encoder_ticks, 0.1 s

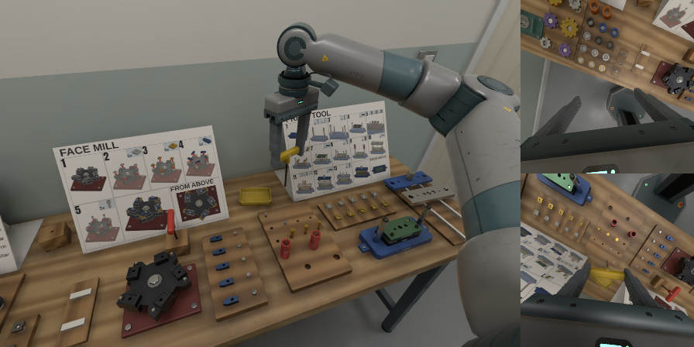R joints 99 50 -81 102 -81 104 37, 587 -307 1073, 0 0 -100, -28 96 0, 77. L joints 113 75 -80 128 -65 111 -98, 391 401 1126, -1 0 -100, 41 -91 0, 128. Torso joints 678. Base. Camera 135 -35 1417, 73 -31 -61, -39 -92 0
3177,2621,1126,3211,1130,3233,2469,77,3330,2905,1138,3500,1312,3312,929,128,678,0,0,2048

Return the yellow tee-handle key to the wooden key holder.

3178,2621,1126,3213,1130,3234,2471,67,3330,2907,1138,3501,1312,3312,929,128,678,7,18,2123
